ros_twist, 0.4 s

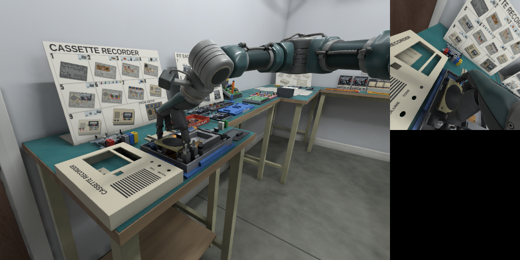R 530 -27 54, -1 -1 -100, 100 1 -1, 60, tips 15 -3 124, 15 98 126, 6 45 63, -11 42 56, -22 42 51. Base. Camera 180 279 253, 62 -70 -34, -74 -67 3

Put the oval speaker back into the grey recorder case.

twist: {linear: {x: 0.012, y: 0.005, z: 0.054}, angular: {x: -0.01, y: -0.01, z: 0.01}}
gripper: {position: 0.064}
thumb: {thumb_x: 0.000, thumb_y: -0.006, thumb_z: 0.000}
index: {index_x: 0.000, index_y: 0.002, index_z: 0.000}
middle: {middle_x: 0.000, middle_y: -0.001, middle_z: 0.005}
ring: {ring_x: 0.000, ring_y: 0.000, ring_z: 0.004}
little: {little_x: 0.001, little_y: -0.003, little_z: 0.002}
cmd_vel: {linear: {x: 0.000, y: 0.000}, angular: {z: 0.000}}
